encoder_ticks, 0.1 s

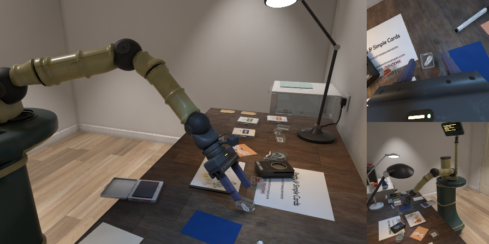R joints 61 72 -33 73 -120 -6 -18, 155 -731 811, -15 -65 -75, -97 22 0, 66. Torso joints 670. Camera -503 -807 1239, 88 34 -33, 35 -93 -1
2738,2869,1673,2879,688,1975,1846,66,670

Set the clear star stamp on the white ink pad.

2737,2881,1671,2869,692,1976,1850,66,670
